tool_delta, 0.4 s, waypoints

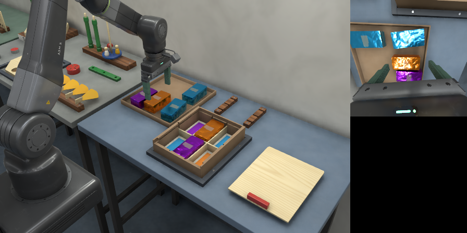R -88 678 1091, 0 100 -1, -55 0 -83, 108. Base. Camera 768, -2 59 80, 100 4 0

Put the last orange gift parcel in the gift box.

R485489511500499511500 B500500500
